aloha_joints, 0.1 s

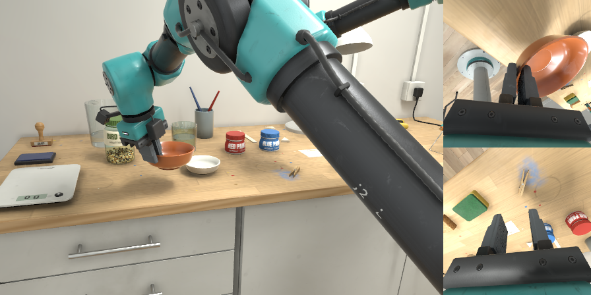R joints -10 28 94 -22 64 65, 627 -260 181, 0 0 -100, 70 71 0, 35. L joints -12 48 69 -4 60 28, 758 135 108, 7 -30 -95, 25 -92 31, 7. Camera 94 525 383, 70 -64 -32, -67 -75 2
[-0.204, 0.832, 1.198, -0.062, 1.053, 0.487, 0.08, -0.177, 0.482, 1.632, -0.383, 1.124, 1.137, 0.38]

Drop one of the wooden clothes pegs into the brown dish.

[-0.203, 0.831, 1.198, -0.059, 1.053, 0.484, 0.01, -0.160, 0.514, 1.662, -0.397, 1.060, 1.305, 0.38]
